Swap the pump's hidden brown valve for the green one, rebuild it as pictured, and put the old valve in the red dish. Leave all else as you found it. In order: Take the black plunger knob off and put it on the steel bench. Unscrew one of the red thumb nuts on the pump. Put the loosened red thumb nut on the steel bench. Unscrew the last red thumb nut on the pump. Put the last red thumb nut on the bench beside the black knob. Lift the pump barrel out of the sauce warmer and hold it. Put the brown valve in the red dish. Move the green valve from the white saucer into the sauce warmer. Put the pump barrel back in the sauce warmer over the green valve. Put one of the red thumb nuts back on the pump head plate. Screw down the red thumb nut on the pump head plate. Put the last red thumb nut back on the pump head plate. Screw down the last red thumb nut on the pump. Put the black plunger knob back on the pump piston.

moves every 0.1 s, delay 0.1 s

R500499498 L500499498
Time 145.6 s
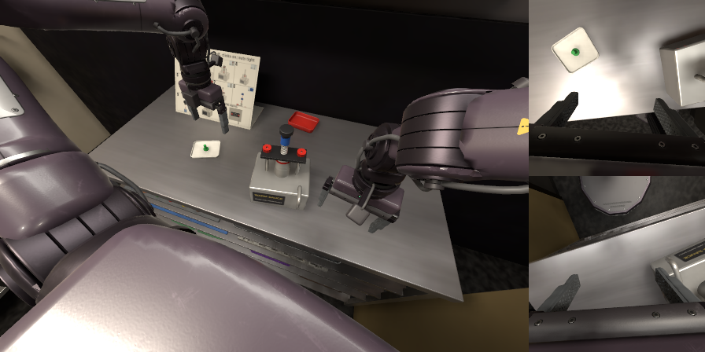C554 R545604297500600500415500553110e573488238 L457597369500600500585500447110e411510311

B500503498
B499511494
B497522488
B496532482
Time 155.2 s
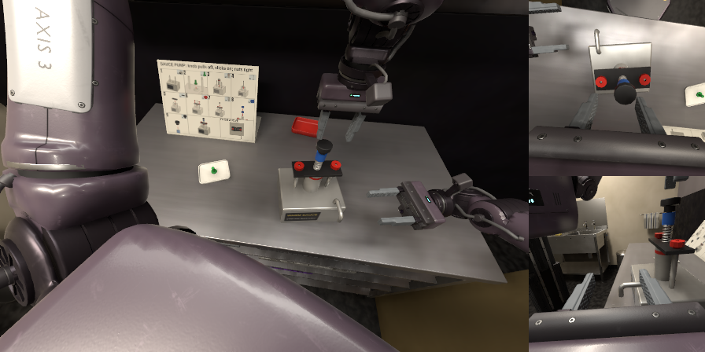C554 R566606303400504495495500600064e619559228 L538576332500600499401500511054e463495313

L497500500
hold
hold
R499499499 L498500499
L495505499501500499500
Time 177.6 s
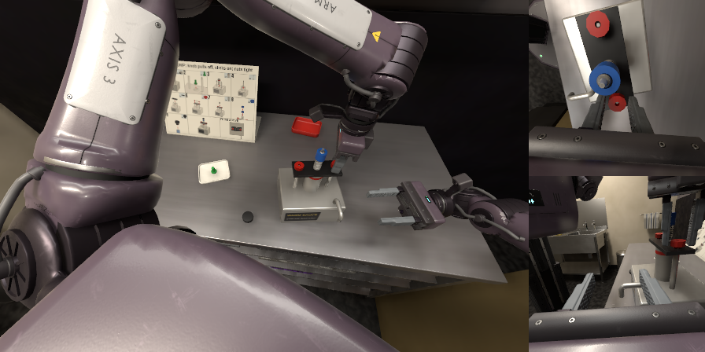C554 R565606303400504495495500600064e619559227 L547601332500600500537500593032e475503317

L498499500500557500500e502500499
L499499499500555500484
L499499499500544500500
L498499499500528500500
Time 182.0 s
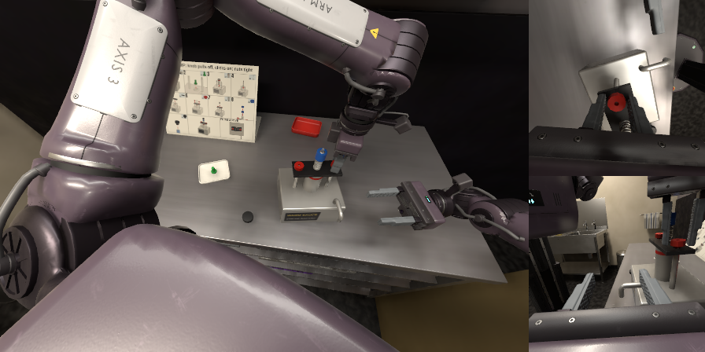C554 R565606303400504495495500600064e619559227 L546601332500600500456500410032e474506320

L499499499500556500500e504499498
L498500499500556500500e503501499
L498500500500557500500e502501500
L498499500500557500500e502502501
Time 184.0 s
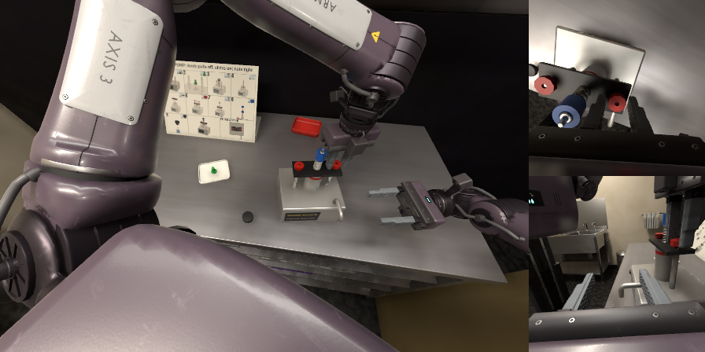C554 R565606303400504495495500600064e619559227 L546601332500600501598500520031e475501316

L498500500499458500500
L498500500499447500500
L498500500500442500500
L498500499500441500500
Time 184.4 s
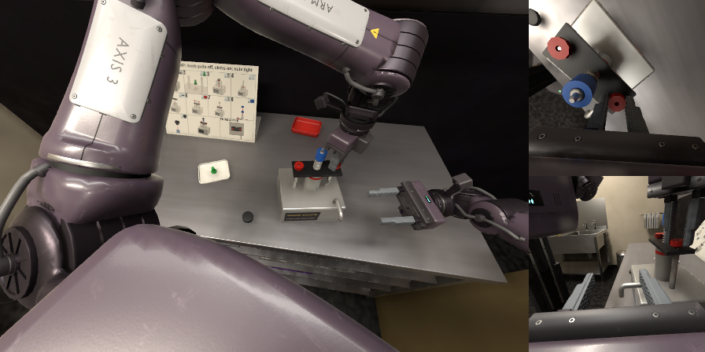C554 R565606303400504495495500600064e619559227 L546601332500600500565500576024e474505320

L498499499500442500490
L498499499500442500500
L498499499500442500500e502511507
L498499499500442500500e503503501
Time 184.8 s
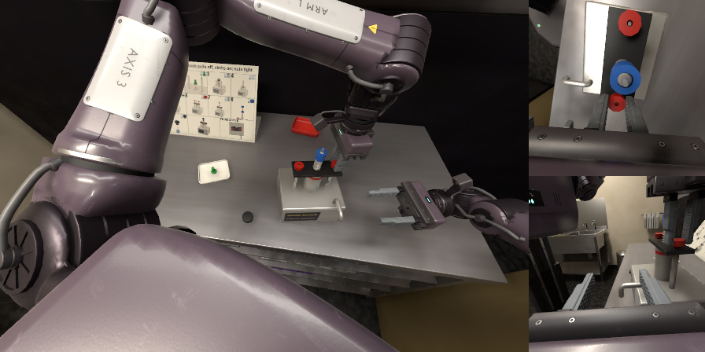C554 R565606303400504495495500600064e619559227 L546601332500600500480500598023e473511325

L498499499500442500500e503500499
L498499500500442500500e503502500
L498499500500442500500e503501500
L498499500500441500500e503503501
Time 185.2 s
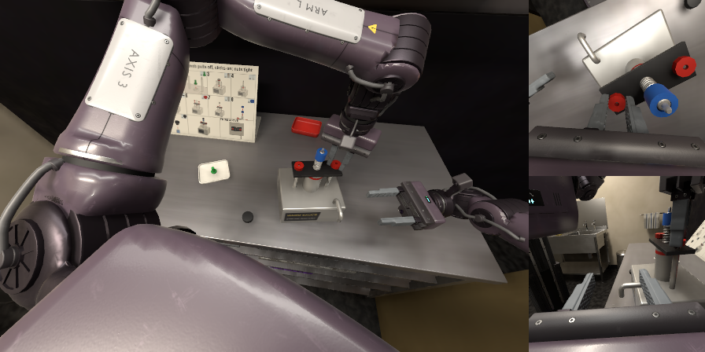C554 R565606303400504495495500600064e619559227 L546601332500600500411500546023e473512325

L498499500500441500500e503501499
L498499500500442500500e503501499
L498499500500442500500e503501500
L498499500500442500500e503500499
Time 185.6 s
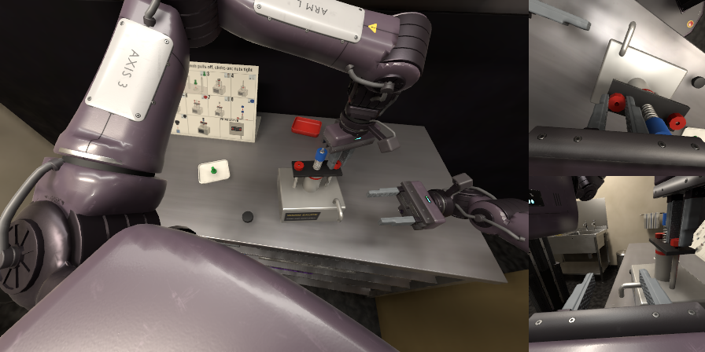C554 R565606303400504495495500600064e619559227 L546601332500600500409500459023e473512325

L498499500500442500500e503502500
L498499500500441500500e503500499
L498499499500441500500e503501500
L498499499501442500500e503501500
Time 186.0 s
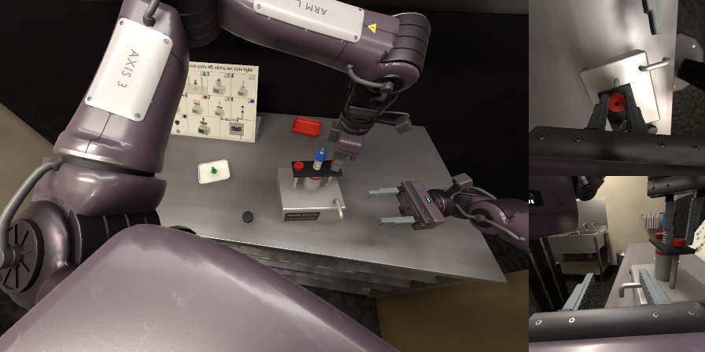C554 R565606303400504495495500600064e619559227 L547601332500600500475500403023e473512325

L498499499500442500500e503500499
L498499499500443500500e503501500
L498499499500449500500
L498499499500458500500
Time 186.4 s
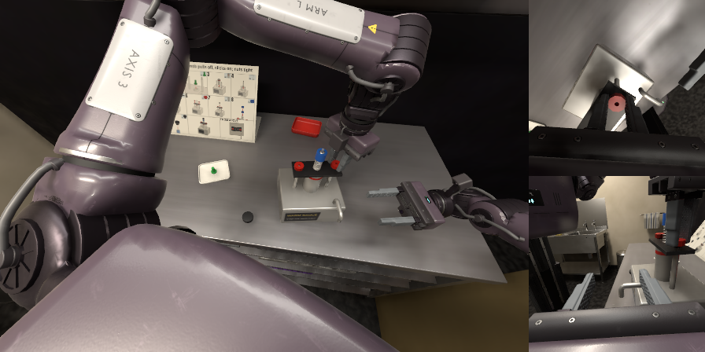C554 R565606303400504495495500600064e619559227 L547601332500600500558500419023e473513325

L498499499500475500500
hold
hold
hold
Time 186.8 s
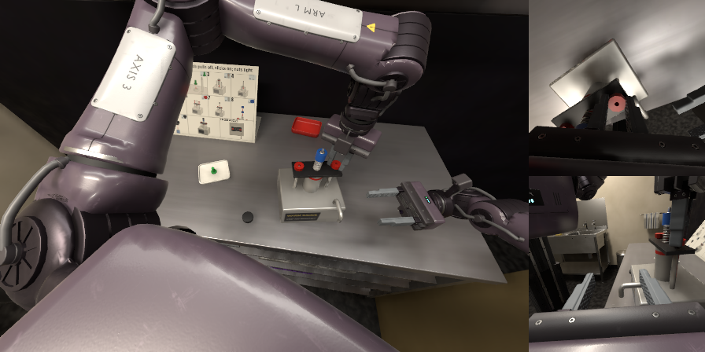C554 R565606303400504495495500600064e619559227 L547601332500600500580500440023e473515327

L498499499500502500510
L498499499500508500509e503496496
L498499499500527500500
L498499499500547500500
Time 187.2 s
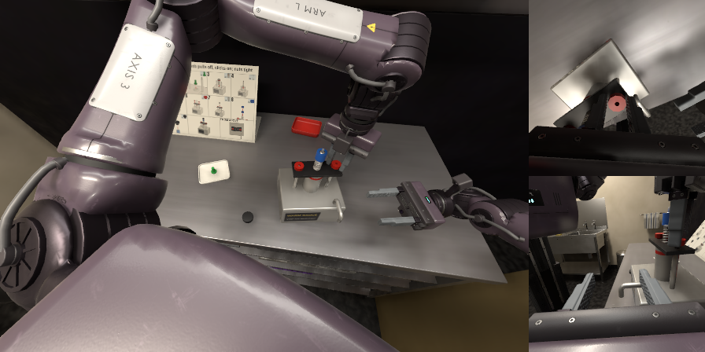C554 R565606303400504495495500600064e619559227 L546601332500600500573500432033e473514326

L498500500500555500500e505489491
L499500500500556500500
L499499499500557500500
L498500499500557500500e505488490
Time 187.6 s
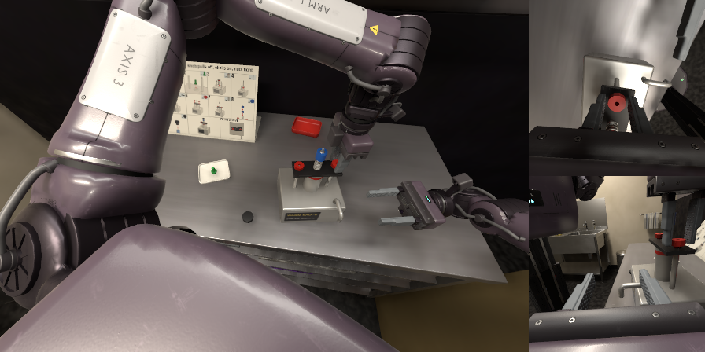C554 R565606303400504495495500600064e619559227 L546601332500600500498500400032e474509323

L498500500501556500500
L498499500500556499500
L498499499500557500500
L498499499500557500500e504499496
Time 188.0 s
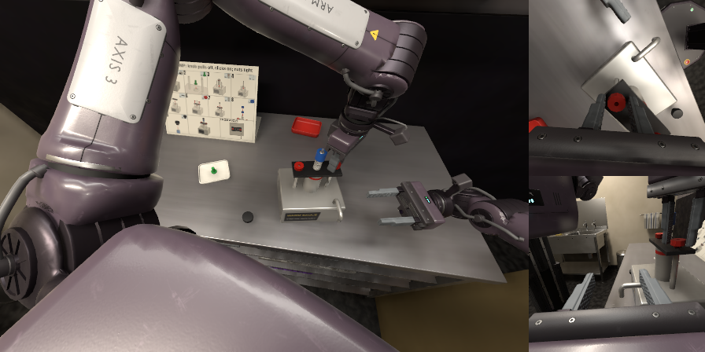C554 R565606303400504495495500600064e619559227 L546601332500600500422500437032e475504319

L499499500500556500500e502502500
L499499500500557500500e502502501
L498499500500557500500e502502501
L498500499500556500500e502501500
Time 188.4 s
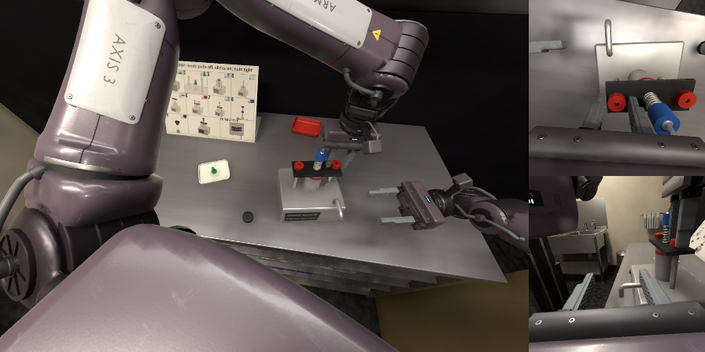C554 R565606303400504495495500600064e619559227 L546601332500600500402500520032e475503317

L498500499500556500500e502500499
L499499500500557500500e502502501
L499499500500557500500e502502501
L499499500500557500500e502500499
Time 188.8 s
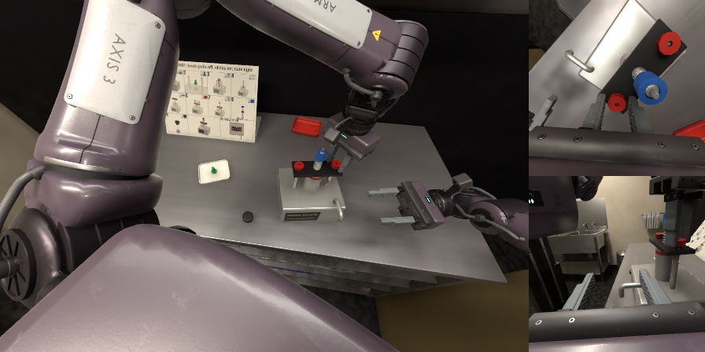C554 R565606303400504495495500600064e619559227 L547601332500600500452500588032e475503317

L498500499500557500500e502501500
L498500499500556500500e502502501
L498499499500556500500e503500499
L498499500500557500500e503500499
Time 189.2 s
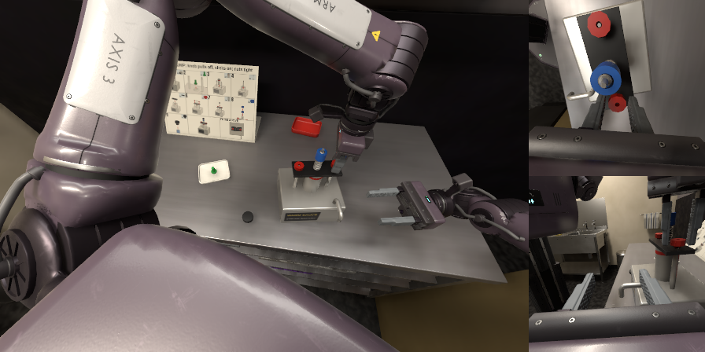C554 R565606303400504495495500600064e619559227 L546601332500600501536500593032e475503317

L499499500499557500500e503502501
L499500499499555500484
L498500499500544500500
L498499499500528500500
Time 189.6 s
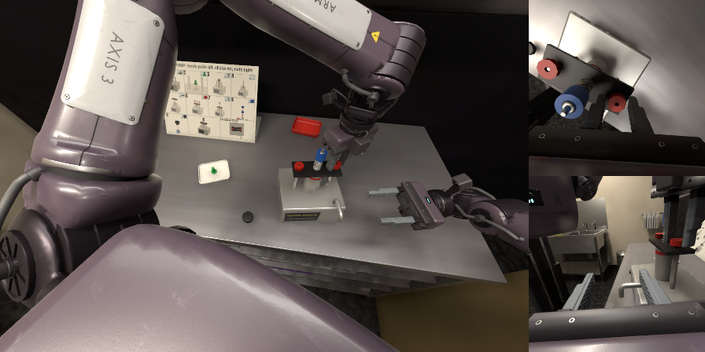C554 R565606303400504495495500600064e619559227 L546601332500600500594500535032e475502316

L498499499500502500500
L498500500500478500500
L498500500500459500500
L498500500500446500500
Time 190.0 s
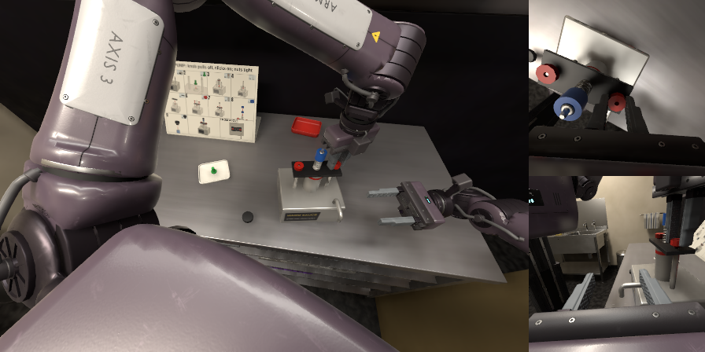C554 R565606303400504495495500600064e619559227 L546601332500600500590500543024e475501316

L498500500500442500500
L498500500500441500490
L498500499500442500500
L498500499500442500500
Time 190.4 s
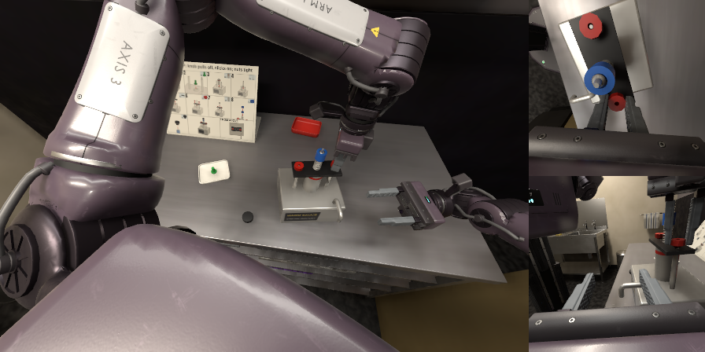C554 R565606303400504495495500600064e619559227 L547601332500600500524500597023e474507321

L498500499500442500500
L498500499501442500500e501509505
L498500499501441500500e502504501
L498500499500442500500e503500499
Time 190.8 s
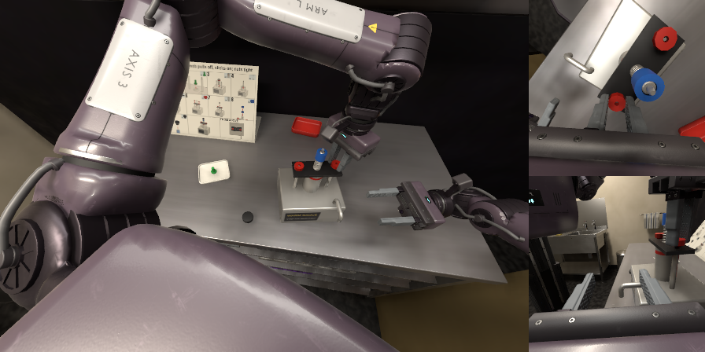C554 R565606303400504495495500600064e619559227 L547601332500600500439500579023e473512325

L498500499500442500500e503501500
L498500499500442500500e503501500
L498500499500442500500e503502500
L498500499500442500500e503502500
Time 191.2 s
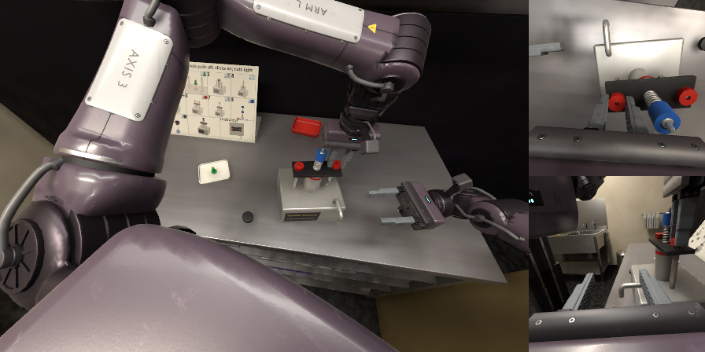C554 R565606303400504495495500600064e619559227 L547601332500600500400500502023e473512325

L498500499500442500500e503501499
L498500499500441500500e503502500
L498500499500441500500e503501500
L498500499500442500500e502501500
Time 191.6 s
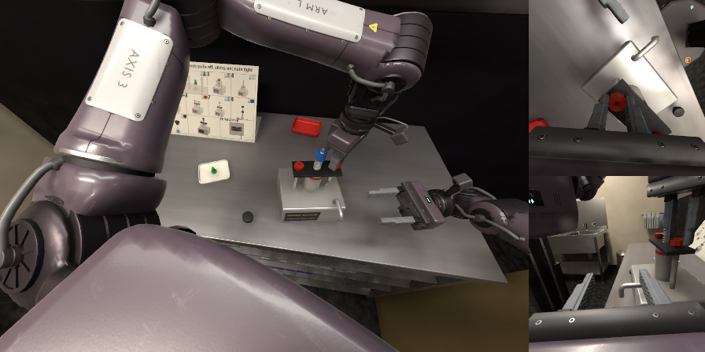C554 R565606303400504495495500600064e619559227 L546601332500600500437500423023e473512325

L498499499500442500500e502502500
L498499499500442500500e502501500
L499499500500442499500e502502501
L499499500500443499500e502500499
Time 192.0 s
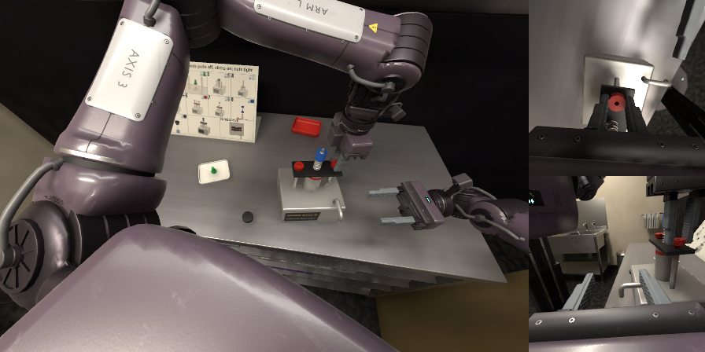C554 R565606303400504495495500600064e619559227 L546601332500600500520500402023e473512325

L498500499500449500500
L498499499500459500500e503506503
L499497500500476500500
L498496500
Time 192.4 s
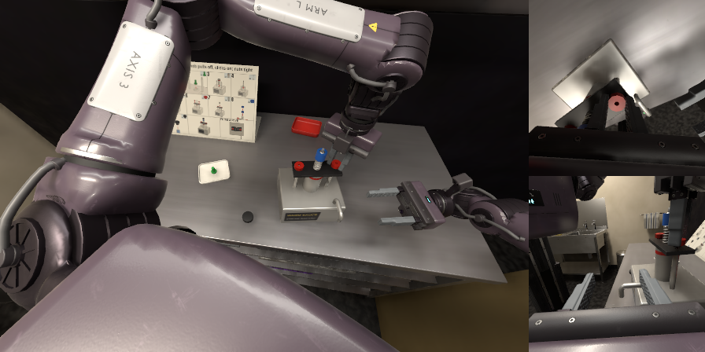C554 R565606303400504495495500600064e619559227 L546600332500600500578500438023e473513326

L498497499
L498498499500500499500
hold
hold
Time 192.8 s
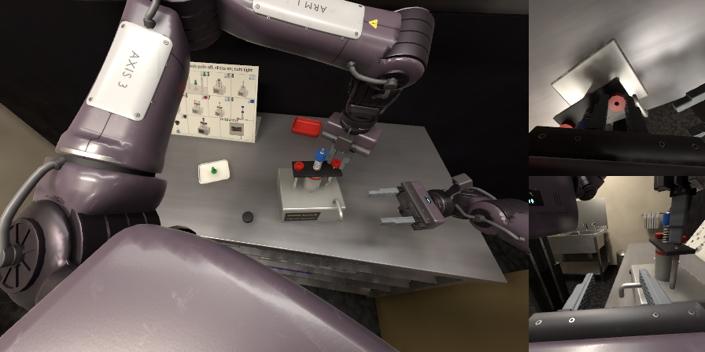C554 R565606303400504495495500600064e619559227 L546599332500600500580500440023e473513326

L498493501
L496485505500499500500
L488484514500497500500e494487493
L477488522500496500500e486486495
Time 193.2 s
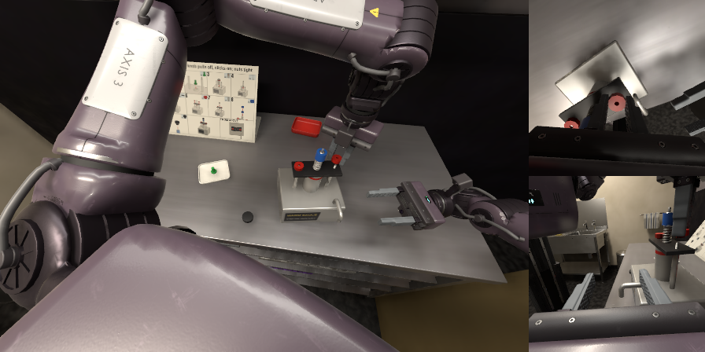C554 R565606303400504495495500600064e619559227 L545596334500600500581500441023e472512326

L464496525500497500500e474495503
L453506525500497500500e465503509
L447517518e459509510
L445524509500498500500
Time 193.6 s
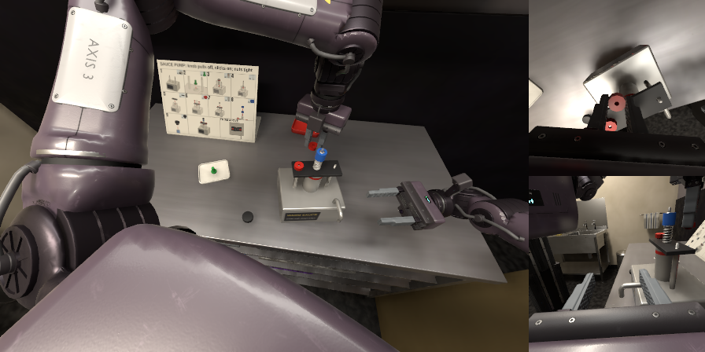C554 R565606303400504495495500600064e619559227 L529596345500600500584500445023e459509326

L447531503500496500500
L450536501500495500500
L455541502500495501500
L460546503500496501500
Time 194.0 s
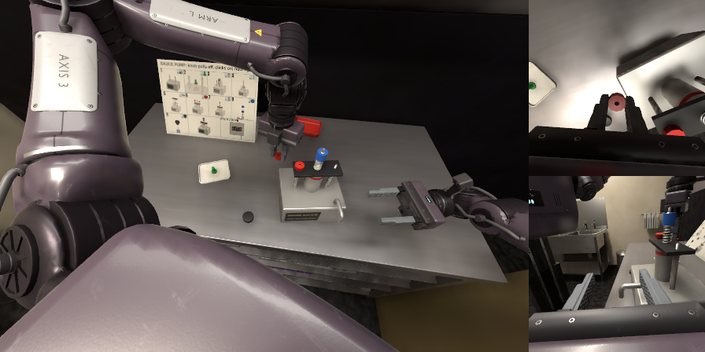C554 R565606303400504495495500600064e619559227 L506611347501600500587500450023e439516330

L464549502500496500500e472537507
L466550501500496500500e472544506
L468548499501497500500e477540502
L472544498501497500500e480535499
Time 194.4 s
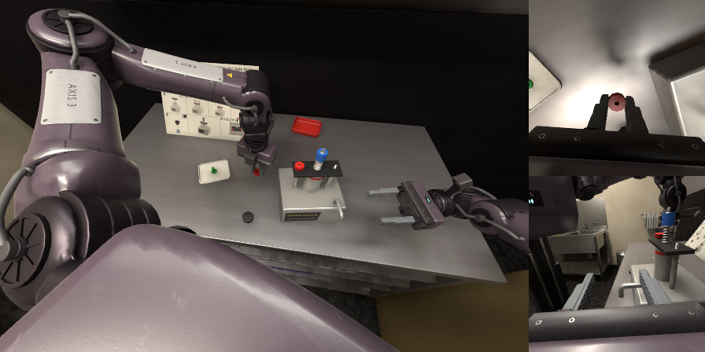C554 R565606303400504495495500600064e619559227 L491633348500600499590500456023e426532332

L482535497e490528500
L493525498500498500500e499519502
L498517498e502512502
L500512499500500500513e505507503
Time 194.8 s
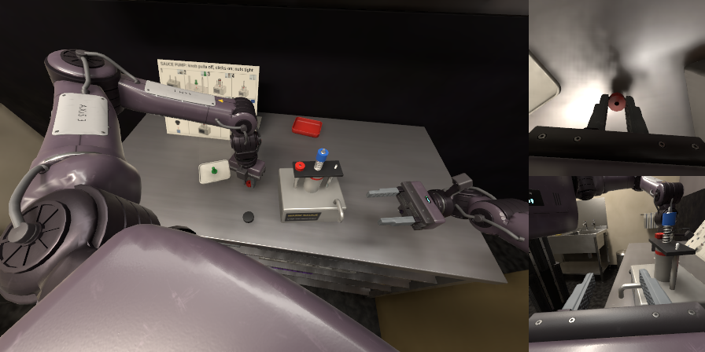C554 R566606303400504495495500600064e620559227 L484648347500600500591500459023e420545332

L500505499
L500501499
hold
hold
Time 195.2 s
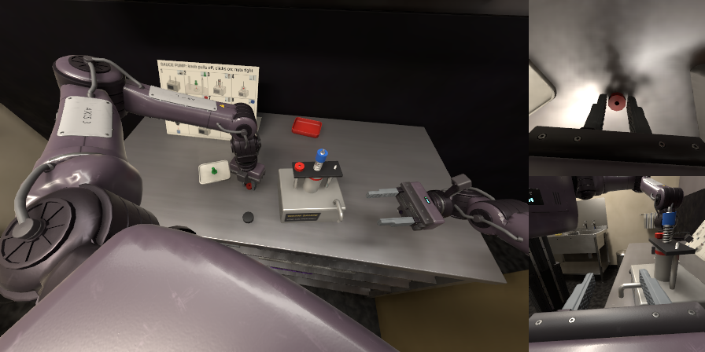C554 R565607303400504495495500600064e619559227 L484651347500600500591500458035e420547332

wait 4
L500499498
L501499498
L501499498
hold
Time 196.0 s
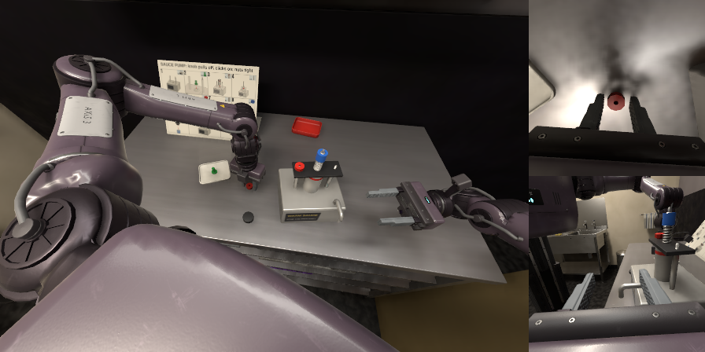C554 R565607303400504495495500600064e619559227 L484651347500600500591500458036e420547332

hold
L500488499
L500478499500502500496
L500476499501511500500
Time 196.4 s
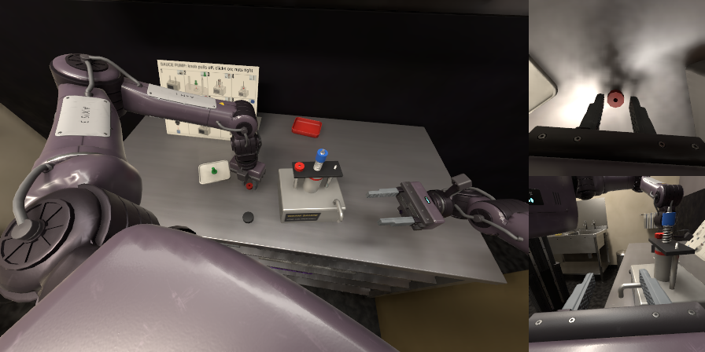C554 R565607303400504495495500600064e619559227 L485647347500600500591500458036e420547332

L501478498501523500500
L504478497500537500500e503488500
L506478496500548500500e507487501
L508478494500553500500e507487501
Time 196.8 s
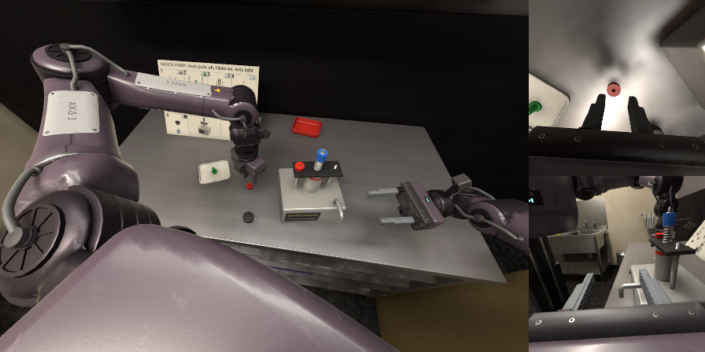C554 R565607303400504495495500600064e620559227 L486637346500600500564500423032e418542331

L509478494500553500500e510488502
L510479493500553501500e511487503
L512480493500554501500e511486503
L512480493500553500500e512487502
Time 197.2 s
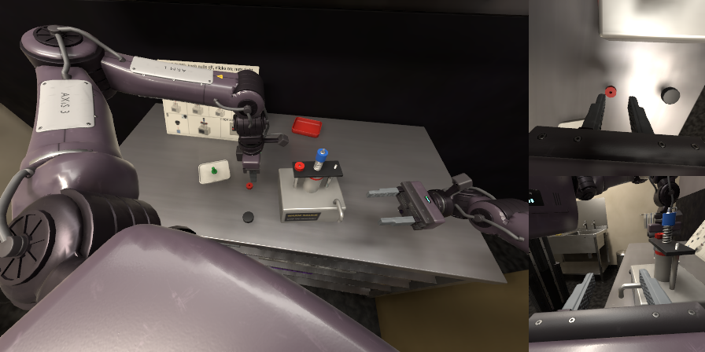C554 R565606303400504495495500600064e619559227 L490628344500600500487500401032e421536331

L512479492500553500500e511486501
L512478492500553500500e512485501
L512477492500553500500e513485500
L513476492500554500500e513484500
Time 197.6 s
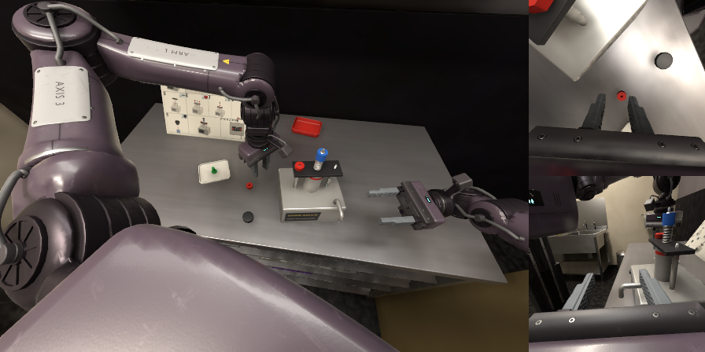C554 R565606303400504495495500600064e619559227 L496618341500600500419500442032e425530331

L514476492500554500500e516477497
L515476492500553500500e517474495
L514477492500553500500e516477494
L515479492500553500500e515481495
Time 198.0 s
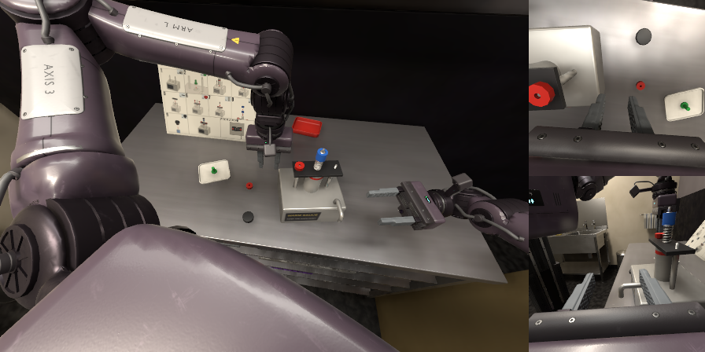C554 R565606303400504495495500600064e619559227 L502608338500600500402500521032e430520329

L515481492500553500500e516484496
L515483492500553500500e516485496
L515484493500553500500e516485495
L515486494500553500500e516486495
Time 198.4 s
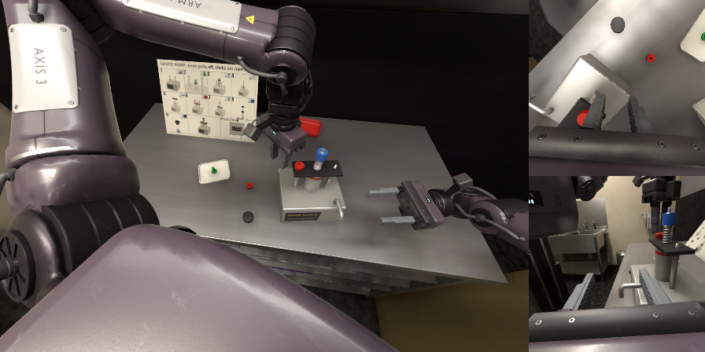C554 R565606303400504495495500600064e619559227 L509600335500600500448500586032e436512327

L515486494500554500500e516486494
L514486494500554500500e516486493
L514485495500553500500e515486492
L514485495499553500500e516489493
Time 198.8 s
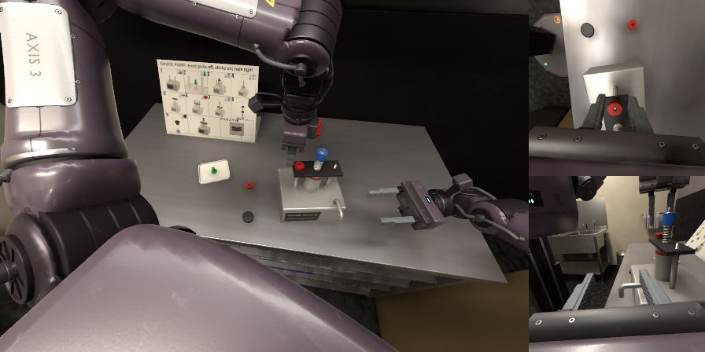C554 R565606303400504495495500600064e619559227 L516594332500600501528499596032e442506324

L514486495499553500500e516490494
L511493496500550500500e513492494
L506501498500546500500e510494495
L501507499500532500500
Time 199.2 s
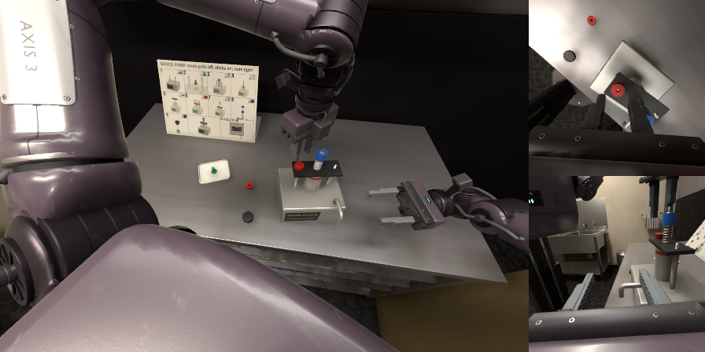C554 R565606303400504495495500600064e619559227 L522589331500600500588500548032e448501320

L499508499500517499500
L498506499
L498502500500501500500
hold
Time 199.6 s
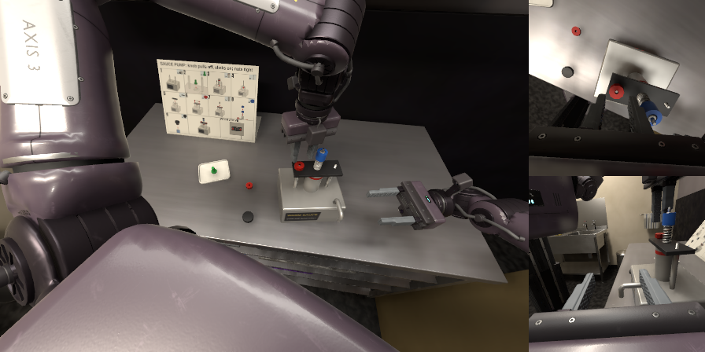C554 R565606303400504495495500600064e619559227 L522592331500600500597500526032e449501320

hold
L499505499
L499512500
L498515500
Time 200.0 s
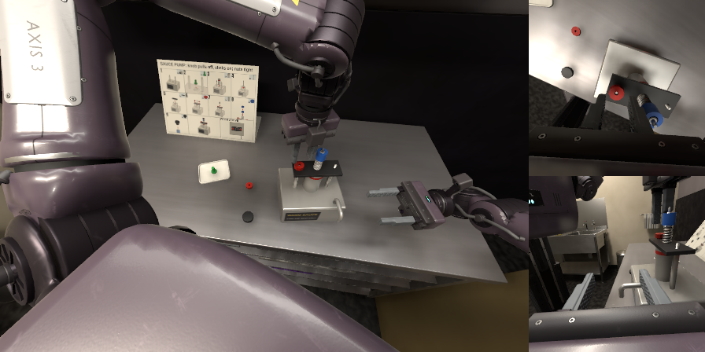C554 R565606303400504495495500600064e619559227 L522594331500600500597500526032e449501320

L499514500
L499513499
L499511499500500500480
hold
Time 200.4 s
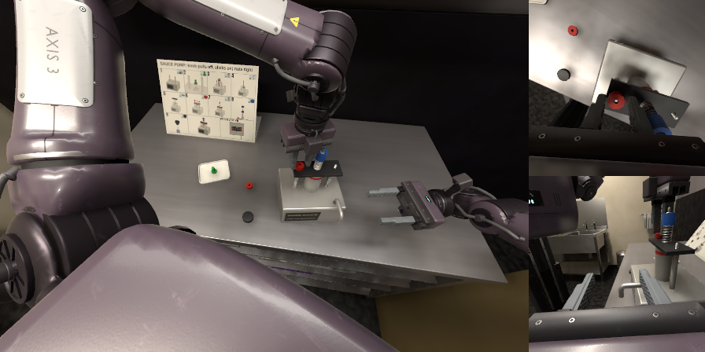C554 R565606303400504495495500600064e619559227 L522601331500600500597500526032e451504323

L499501499
hold
hold
hold
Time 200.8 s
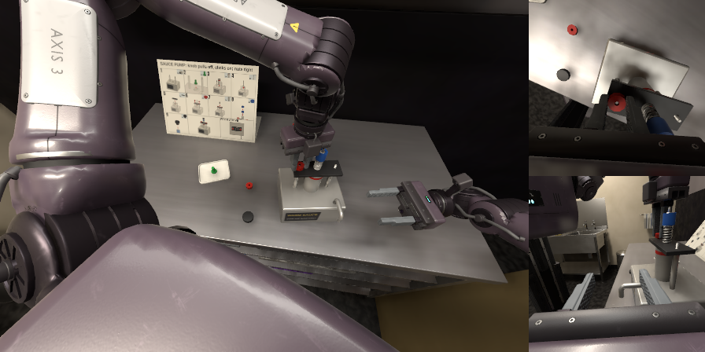C554 R565606303400504495495500600064e619559227 L522602331500600500597501526024e451504323

L499499500500498499500
L499499500500487499500
L499499500501473500500
L499499500501458500500
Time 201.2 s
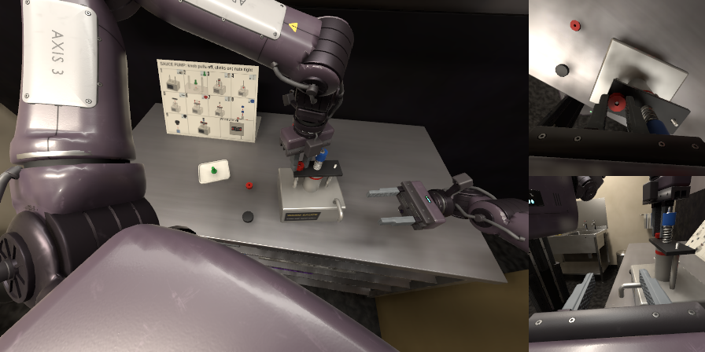C554 R565606303400504495495500600064e619559227 L522602331500600500592500539024e451505324

L499499500500447500500e501508506
L499499500500442499500
L499499499500441500500
L499499499500442500500
